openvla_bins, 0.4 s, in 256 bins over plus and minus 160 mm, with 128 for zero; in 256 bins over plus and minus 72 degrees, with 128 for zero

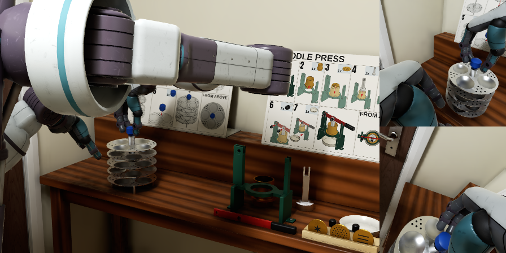R -188 5 1749, 0 97 24, -61 -19 77, 39, tips 21 29 153, 34 88 154, 9 88 154. L -278 71 1603, 53 76 38, 33 23 -92, 18, tips 21 -31 153, 23 -85 155, 9 -54 92. Base. Camera 625, 1 -97 -24

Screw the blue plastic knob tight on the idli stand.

129 128 129 129 78 115 83 128 128 128 128 128 128 128 128 128 128 128 128 128 128 128 38 128 128 128 128 128 128 128 128 128 128 128 128
